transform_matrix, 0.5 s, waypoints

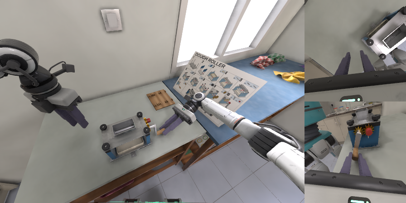R 415 -60 32, -50 77 -40, 86 39 -32, 22. L 369 290 177, 0 0 -100, -19 -98 0, 37. Base. Head 0 46. Camera 151 0 526, 70 0 -72, 0 -100 0
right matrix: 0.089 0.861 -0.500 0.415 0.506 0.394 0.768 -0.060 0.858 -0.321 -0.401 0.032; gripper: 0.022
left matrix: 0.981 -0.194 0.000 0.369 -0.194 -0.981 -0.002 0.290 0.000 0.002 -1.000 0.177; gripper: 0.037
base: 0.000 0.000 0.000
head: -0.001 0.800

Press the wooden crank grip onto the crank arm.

right matrix: -0.172 0.910 -0.378 0.432 0.383 0.415 0.825 -0.053 0.908 -0.003 -0.420 0.029; gripper: 0.000
head: -0.003 0.800
